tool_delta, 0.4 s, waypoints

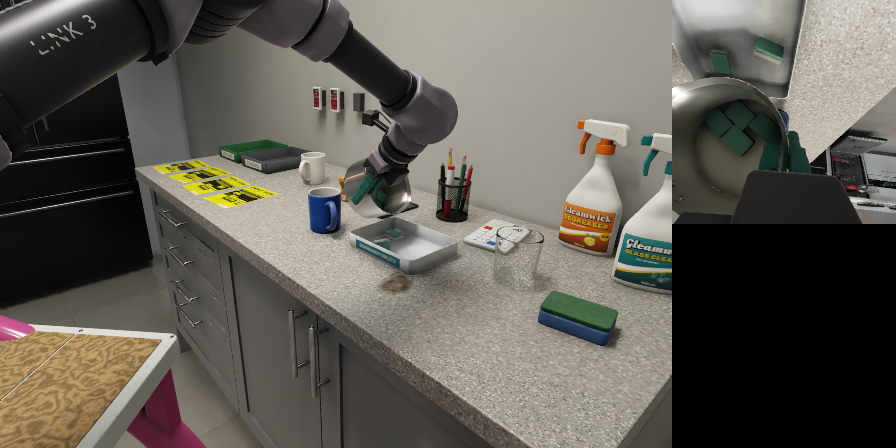R 46 270 827, -40 75 52, -76 4 -64, 8. Camera 395, -1 37 93, 100 2 0

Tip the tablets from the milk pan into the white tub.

R517499497500464503492
